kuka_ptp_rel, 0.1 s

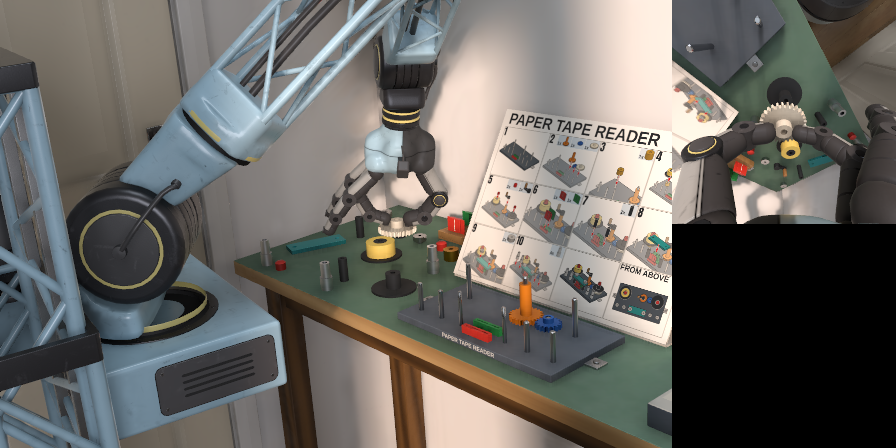R joints 30 47 70 120 -50 46 -80, 561 261 120, -1 18 -98, -84 53 11, 19, tips 0 -22 158, 30 110 168, 0 20 160, -30 110 168. Torso joints 459. Base. Camera -196 -1006 621, 43 85 -32, 87 -48 -9

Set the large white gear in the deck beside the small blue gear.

PTP_REL {A1 2.73, A2 0.11, A3 0.38, A4 0.18, A5 0.25, A6 0.56, A7 -1.85}
GRIP(15.8)
